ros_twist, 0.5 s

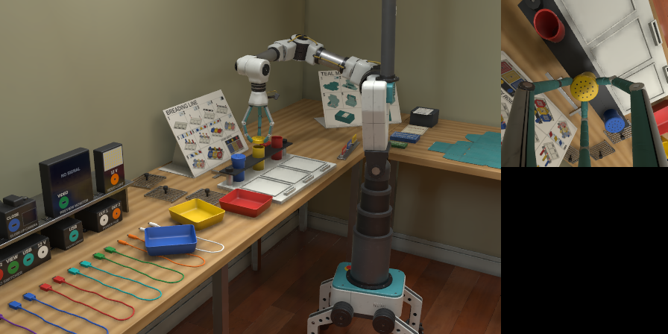R 487 50 996, 0 -1 -100, -19 98 0, 52, tips 0 -34 199, 28 16 199, -27 16 199. Base. Camera -186 2384 1794, 27 -89 -35, -96 -29 0

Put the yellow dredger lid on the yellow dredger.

twist: {linear: {x: -0.002, y: 0.005, z: -0.002}, angular: {x: 0.00, y: 0.00, z: 0.00}}
gripper: {position: 0.037}
thumb: {thumb_x: 0.000, thumb_y: 0.000, thumb_z: 0.000}
index: {index_x: 0.000, index_y: 0.000, index_z: 0.000}
middle: {middle_x: 0.000, middle_y: 0.000, middle_z: 0.000}
cmd_vel: {linear: {x: 0.000, y: 0.000}, angular: {z: 0.000}}
